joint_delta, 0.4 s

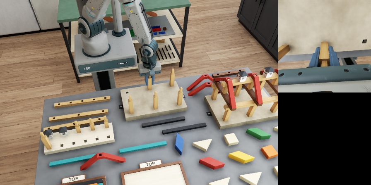R joints -34 30 10 131 -15 20 57, 334 255 932, 1 0 -100, 0 -100 0, 19. Torso joints 611. Base. Camera 1224 60 1816, -68 10 -73, 19 98 -4

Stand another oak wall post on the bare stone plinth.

R500498500502500499500515 T499 B500500500
